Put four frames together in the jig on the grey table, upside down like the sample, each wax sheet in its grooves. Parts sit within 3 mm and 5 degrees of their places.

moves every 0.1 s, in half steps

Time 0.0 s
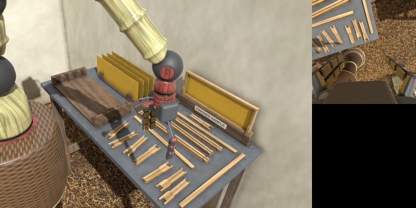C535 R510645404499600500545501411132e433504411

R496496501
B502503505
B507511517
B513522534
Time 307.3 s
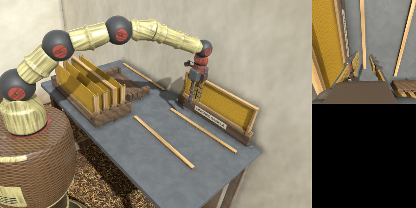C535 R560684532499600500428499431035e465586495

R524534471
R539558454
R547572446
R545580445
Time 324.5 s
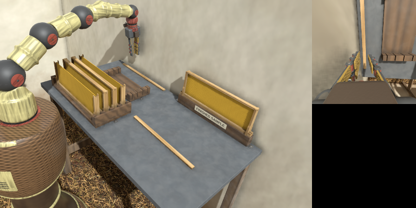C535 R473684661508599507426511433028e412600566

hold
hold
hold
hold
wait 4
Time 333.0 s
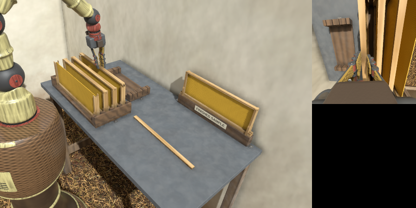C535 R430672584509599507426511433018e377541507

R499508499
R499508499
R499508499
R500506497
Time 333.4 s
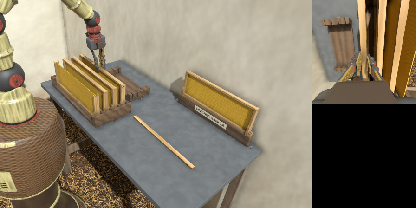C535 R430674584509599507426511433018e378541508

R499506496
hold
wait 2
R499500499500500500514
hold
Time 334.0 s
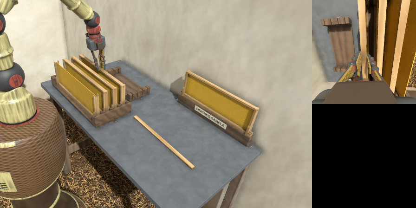C535 R430675584509599507427511433018e378542509

hold
hold
hold
hold
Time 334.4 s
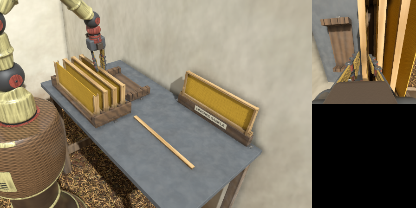C535 R430675584509599507426511433032e378542509

hold
hold
hold
hold
R501470499
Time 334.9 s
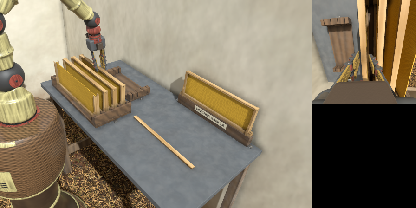C535 R430675584509599507426511433032e378542509

R506444494
R527430468499500501500
R553436440497502503503
R579460420
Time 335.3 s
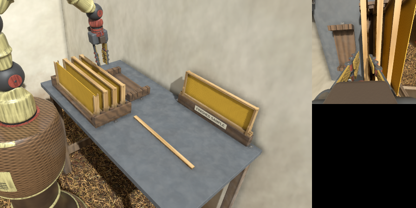C535 R436663578508599507426510433032e376538502

R590488409497502503500
R595508405496502504500
R593518407
R592524405496502501500
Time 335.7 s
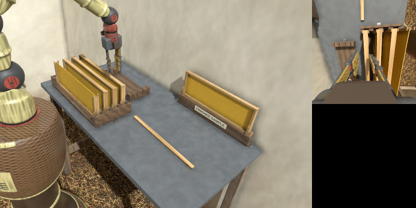C535 R456663559505600506425507434035e383538498

R590522404496502501500
R590522404496502501500
R589524405496502501500
R589526405496502501500
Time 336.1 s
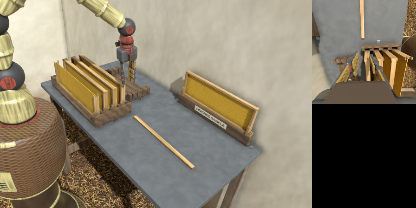C535 R475668539502600504424504435035e395542496

R589524405496500501500
R589524405496500501500
R588526406496502501500
R583532413494502500500
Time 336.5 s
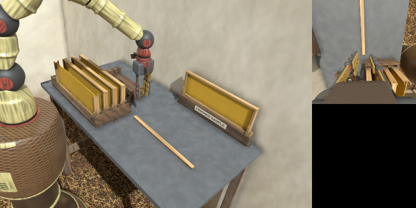C535 R495674519499600502424501436035e410548492

R573536423
R549540447497500500500
R524536471
R507522487
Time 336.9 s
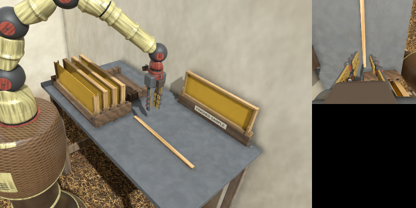C535 R507683507498600501423499436035e421555490

hold
hold
hold
hold
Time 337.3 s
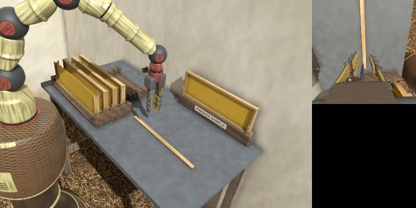C535 R507683506499600500423499436035e421555490

hold
hold
hold
hold
R509514486
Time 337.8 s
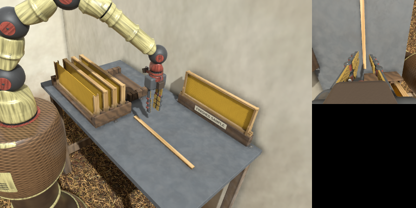C535 R507684506499600500423499436035e421555490

R522534471
R535558452
R543572441
R543580441
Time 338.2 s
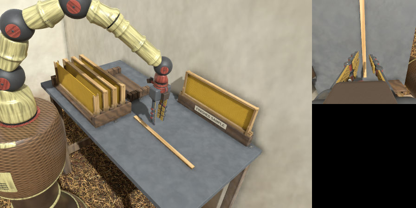C535 R514695498498600500423499436035e431563487

R537580450
R523574466
R509566483
R500548494
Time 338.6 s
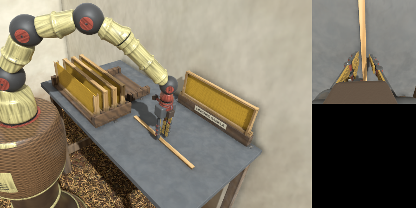C535 R520712490498600500423499436035e441574484

R499532499
R499514499
hold
R499498499
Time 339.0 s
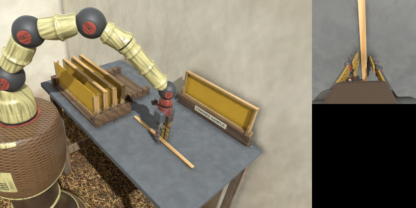C535 R520717490499600500423499436035e442577484

hold
R497498500500502500500
hold
hold
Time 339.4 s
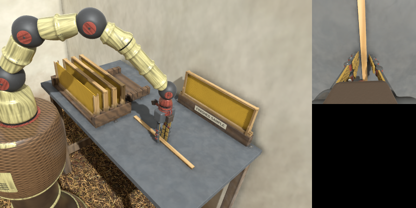C535 R520718490499600500423499436035e442577484

hold
hold
R497496497
R497494497
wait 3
R496498499500500500473
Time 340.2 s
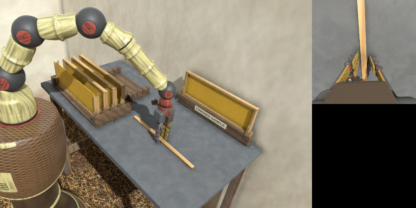C535 R520717490499600500423499436035e442577484

hold
hold
hold
R499496499
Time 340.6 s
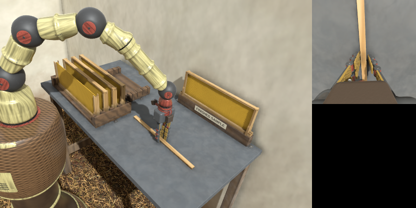C535 R520718490499600500423499436023e442577484

hold
hold
hold
hold
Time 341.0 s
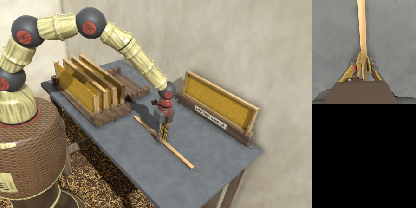C535 R520718490499600500423499436018e442577484

hold
hold
hold
R499470499
R497440500
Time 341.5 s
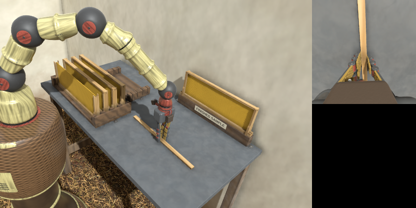C535 R520716490499600500423499436018e442576484

R494408500
R489390503
R484374507
R477372511
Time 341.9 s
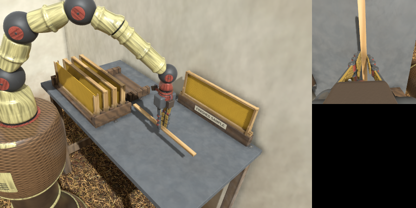C535 R518694491500600500423500436018e432563484

R466374516
R453378523
R439388532500498500500
R426398539
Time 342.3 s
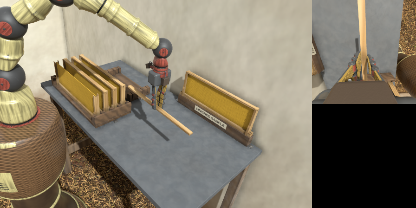C535 R509669496500600500423500436018e416549485

R412416547500498503500
R402432554
R395452558
R389466561
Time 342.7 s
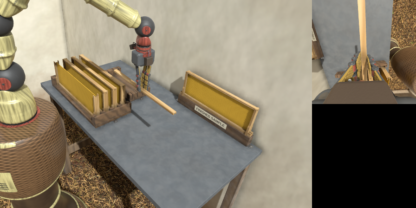C535 R490654507500600499424500435018e397539486

R386482561
R383494561501498501500
R383504561
R383508561501498504500
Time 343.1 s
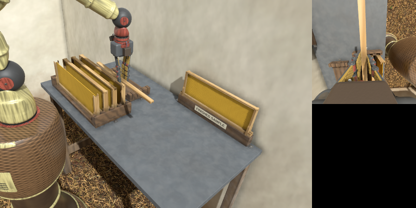C535 R465653521501600499424500435018e379534486

R385510562
R386510561
R385512562501498501500
R385512562
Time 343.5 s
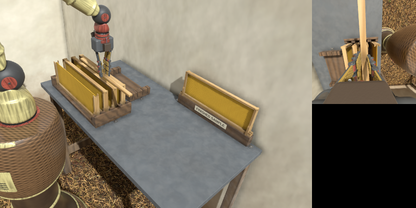C535 R441655534500600499425499434018e367533483

R383510561
R383510561503498503500
R385514562
R389520561
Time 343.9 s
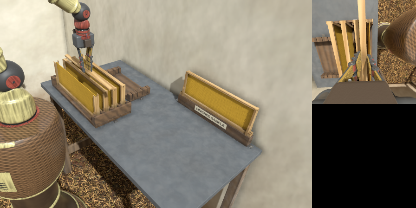C535 R417658548501600499425500433018e360533480

R399530554
R417540544
R452546525
R482544507503498503500
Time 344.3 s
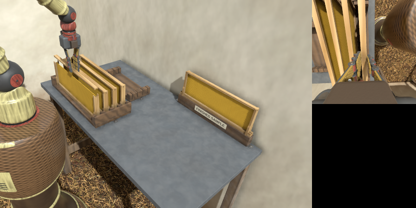C535 R400666557500600499426499433018e361534483

R499526499
R500508497
hold
hold
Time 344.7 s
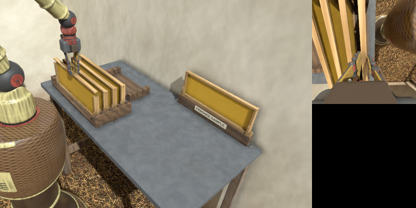C535 R399670557499600500426499433018e362534485

hold
hold
R503498497
R504498499
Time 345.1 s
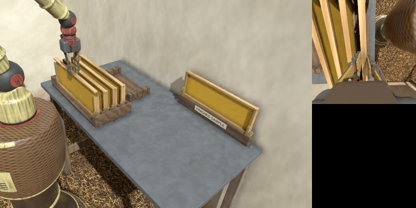C535 R399670557499600500426499433018e362534485

hold
hold
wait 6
R500498497
R500502497
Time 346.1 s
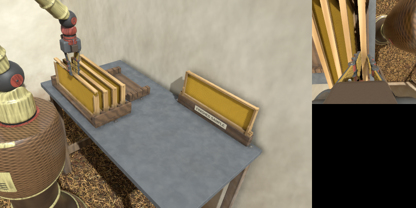C535 R400670557499600500426499433018e362534486

R501506496
R501508496
R501508499
R501506499
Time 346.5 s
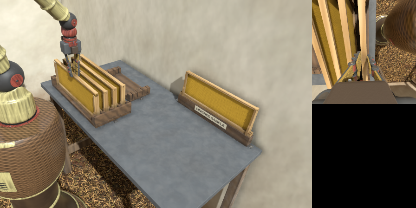C535 R400673557499600500426499433018e363535487

R500506497
R500506497
R500508497
R500508497
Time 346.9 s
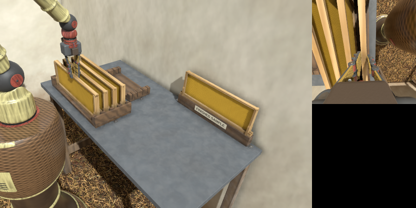C535 R400675557499600500426499433018e363535488

R500506497
hold
hold
R501498499500500500514
hold
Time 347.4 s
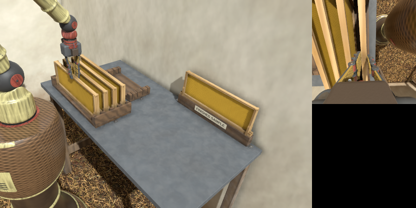C535 R400675557499600499426499433018e364535489

hold
hold
hold
hold
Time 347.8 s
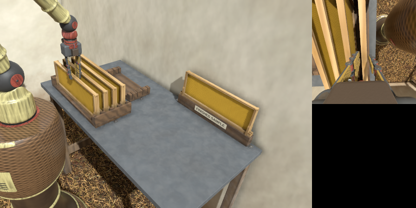C535 R400675557499600499426499433032e364535489

hold
R499498499
hold
R500498497
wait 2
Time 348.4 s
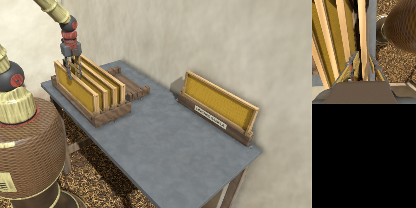C535 R400676557499600499426499433032e364535489

R500470497
R500440497500500500540
R500408497500500500540
R500388497500500500540
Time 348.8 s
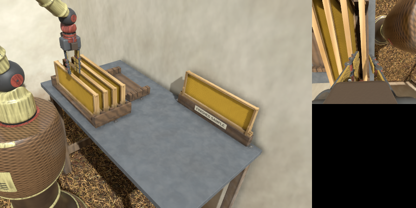C535 R400664557500600500426499433032e360533482

R501380499500500500540
R501386499499500501540
R500412500499500501540
R500440500499500501540
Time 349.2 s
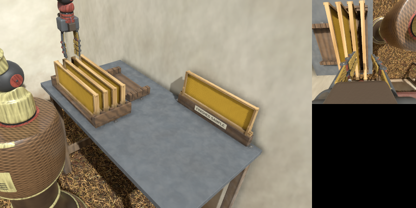C535 R400642557500600500426500433054e355531472

R501468499499500501540
R501488499499500501540
R501498499500500500540
R501498499500500500540
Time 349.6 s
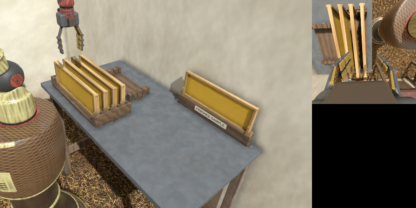C535 R400638558499600499426499433090e354530471

R501496496500500500540
R501496496500500500533
hold
hold
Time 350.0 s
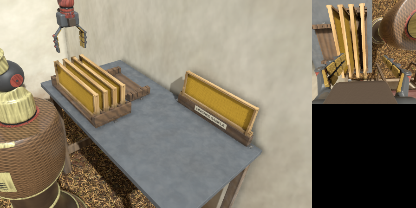C535 R400638557499600499426499433124e354530471

hold
hold
hold
hold
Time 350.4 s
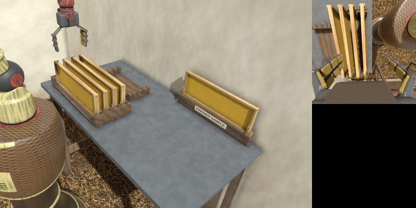C535 R400638557499600499426499433131e354530471

hold
hold
hold
hold
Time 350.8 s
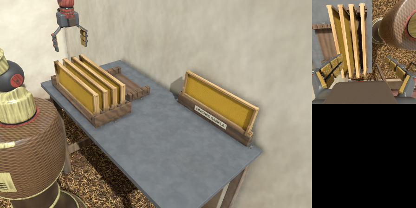C535 R400638557499600499426499433131e354530471

done
